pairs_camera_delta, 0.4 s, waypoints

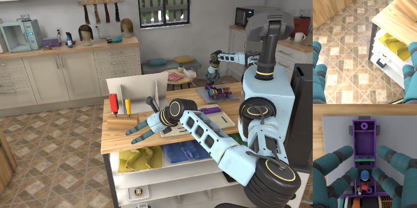R 434 -193 1781, 1 68 73, 98 -14 12, 29, tips 19 -23 131, 19 23 131, -19 17 133, -19 -17 133. L -48 93 862, -59 35 73, 61 -40 68, 112, tips 19 66 131, 19 -66 131, -19 -66 131, -19 66 131. Base. Camera 793, -6 -89 -46

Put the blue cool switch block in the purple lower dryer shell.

R: position x=+2 y=+17 z=+11 rotation rx=+0.5 ry=-0.2 rz=-0.1 grip=+1 index index_x=+0 index_y=+0 index_z=+0 middle middle_x=+0 middle_y=-11 middle_z=-3 ring ring_x=+0 ring_y=+11 ring_z=-4 | L: position x=+0 y=+0 z=+0 rotation rx=+0.1 ry=+0.0 rz=+0.0 thumb thumb_x=+0 thumb_y=+0 thumb_z=+0 ring ring_x=+0 ring_y=+0 ring_z=+0 | base forward=+0 left=+0 turn_left=+0.0
